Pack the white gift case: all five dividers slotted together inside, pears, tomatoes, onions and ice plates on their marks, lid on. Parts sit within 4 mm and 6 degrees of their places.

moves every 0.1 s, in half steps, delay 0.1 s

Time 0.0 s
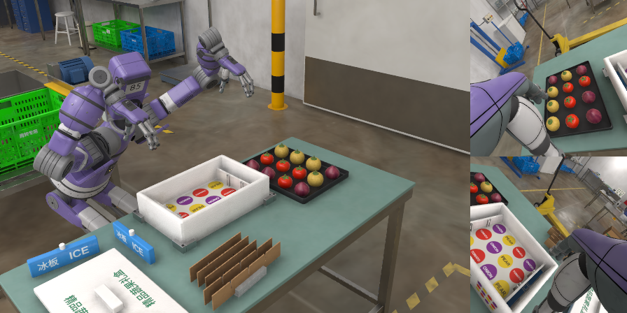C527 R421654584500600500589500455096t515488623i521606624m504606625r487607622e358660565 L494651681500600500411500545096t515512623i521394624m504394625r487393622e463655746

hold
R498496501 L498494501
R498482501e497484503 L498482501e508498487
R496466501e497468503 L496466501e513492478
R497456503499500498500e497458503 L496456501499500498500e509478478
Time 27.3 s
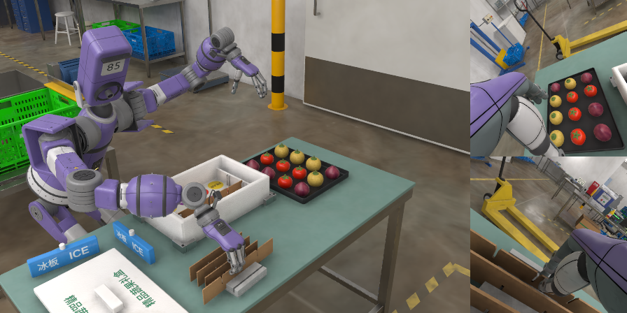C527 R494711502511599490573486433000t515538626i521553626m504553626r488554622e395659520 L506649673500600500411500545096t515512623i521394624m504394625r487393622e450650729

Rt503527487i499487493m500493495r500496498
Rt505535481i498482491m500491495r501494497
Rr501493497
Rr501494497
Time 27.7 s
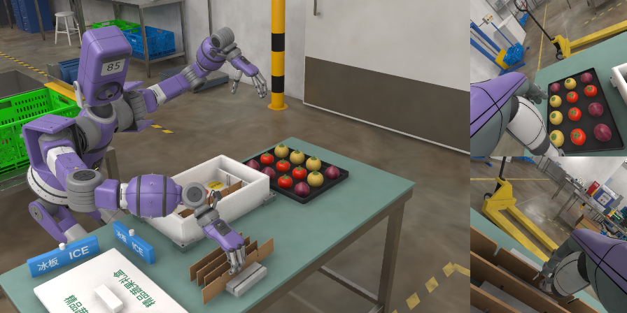C527 R494711502511599490573486434000t515540624i523552625m504553625r488553622e395659520 L506649673500600500411500545096t515512623i521394624m504394625r487393622e450650729

Rt504532483
R500486500i497481491r501493497
R500462500
R499436504e496464499
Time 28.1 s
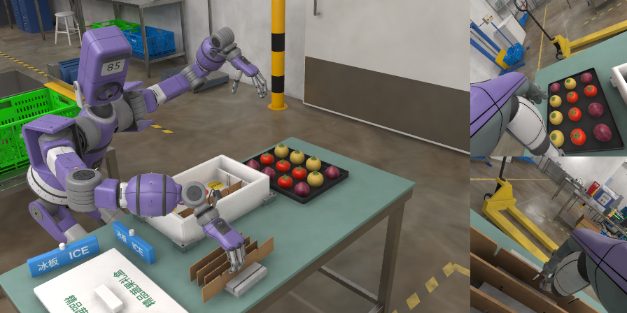C527 R494709502511599490573486434000t515541624i521552625m503553625r487553622e395659520 L506649673500600500411500545096t515512623i521394624m504394625r487393622e450650729

R499414509
R498404518
R496402531t504532483i499479490r500497499
R492412550500498500500
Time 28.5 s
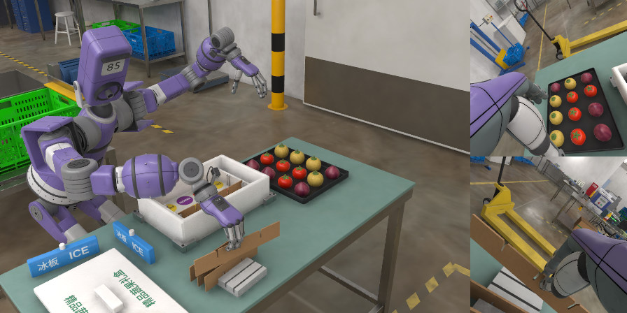C527 R493691504511599490573485433000t516541624i520553626m503551624r488549621e394651520 L506649673500600500411500545096t515512623i521394624m504394625r487393622e450650729

R490428572e498458507
R487454588499498503500e499462509
R485484599499498503500
R482506604
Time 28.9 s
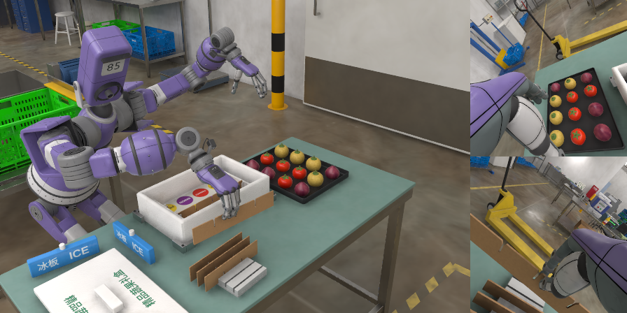C527 R491677520511599490574485435000t516541624i522553626m503551624r487549621e394642522 L506649673500600500411500545096t515512623i521394624m504394625r487393622e451650729

R478516604501498502500
R474518603t502532483i497479489m501493497r501496498
R468518601501498502500e516490514
R464518600
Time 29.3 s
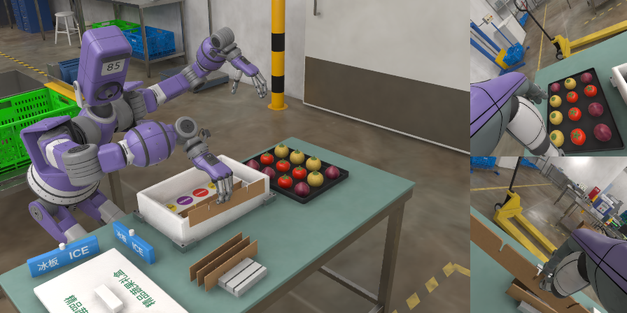C527 R485681543510599490575485435000t516541624i521553626m504551625r487549621e396642523 L506649673500600500411500545096t515512623i521394624m504394625r487393622e450650729

R461516597501498502500
R458514596
R454516595501498502500e528494524
R453514594e532490531
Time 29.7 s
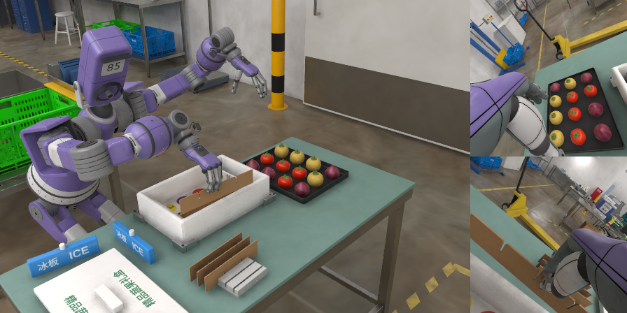C527 R476684564510599490576486436000t516541624i521553625m504551625r487549621e401640527 L506649673500600500411500545096t515512623i521394624m504394625r487393622e451650729

R452514592501498502500e537492538
R449514595e539488543
R452514590501498502500e535470551
R456512580e531460555
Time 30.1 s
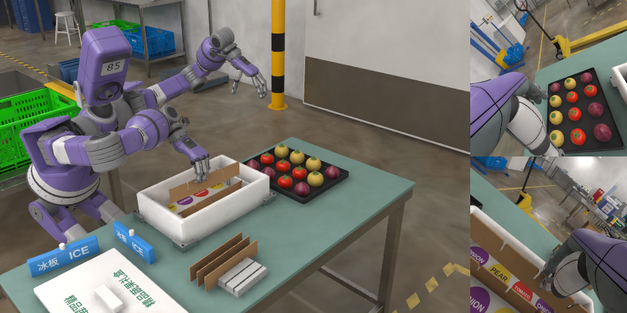C527 R465687584510599490577486437000t516541624i521553625m504551625r487549621e408638535 L506649673500600500411500545096t515512623i521394624m504394625r487393622e450650729

R462514567e525462551
R473518548e521480539
R486524526e515498524
R495522510501498502500e510510509
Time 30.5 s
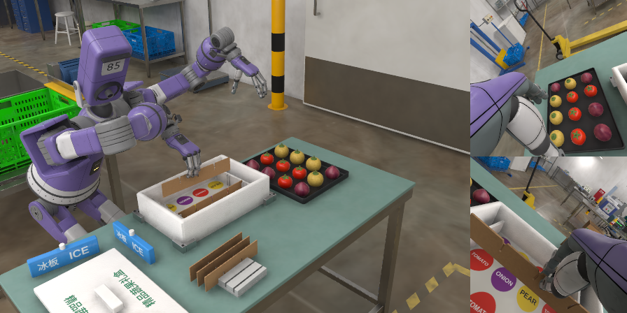C527 R458691597510599490577486438000t516541624i521553625m504551625r487549621e414631545 L506649673500600500411500545096t515512623i521394624m504394625r487393622e450650729

R499512503t501532483m501494497r501496498e503504501
Re499500498
hold
hold
R502502499501496502500
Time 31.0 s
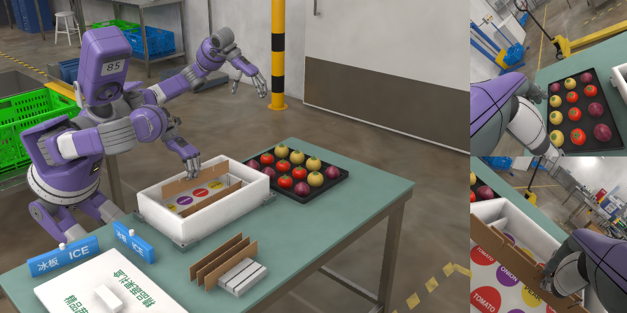C527 R458693598509599490578487438000t516541624i521553625m504551625r487549621e415632547 L506649673500600500411500545096t515512623i521394624m504394625r487393622e450650729

R504506499499492503500
R504512499499494503500
R503516501
R503516501
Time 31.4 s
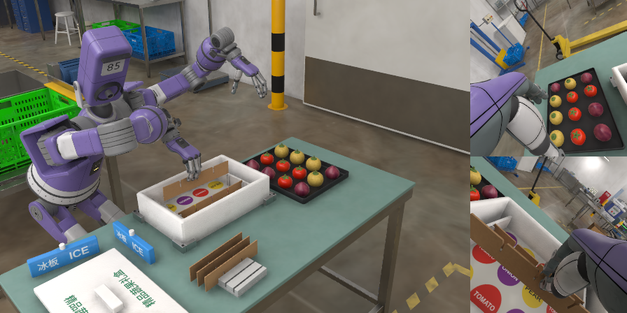C527 R458694597508599490580488441000t516541624i521553625m504551625r487549621e415633546 L506649673500600500411500545096t515512623i521394624m504394625r487393622e450650729

R503514501502500499500
R501514502503500497500
R497514499503500497500
R497512497503500497500
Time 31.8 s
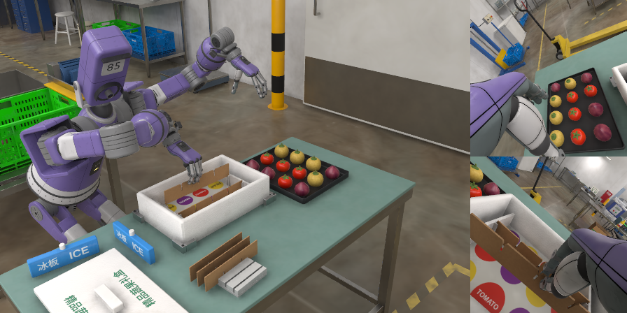C527 R459698598509599491580488441000t516541624i521553625m504551625r487549621e416635546 L506649673500600500411500545096t515512623i521394624m504394625r487393622e450650729

R497508497
hold
hold
hold
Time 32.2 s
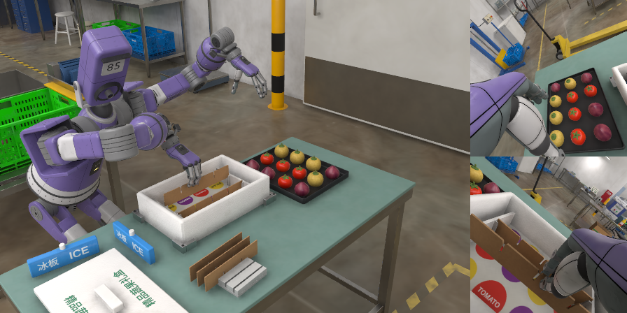C527 R458699597510599493580488441000t516541624i521553625m504551625r487549621e415636545 L506649673500600500411500545096t515512623i521394624m504394625r487393622e450650729

R500514500502500499500
R500528500
R500534500501500497500
R500536500
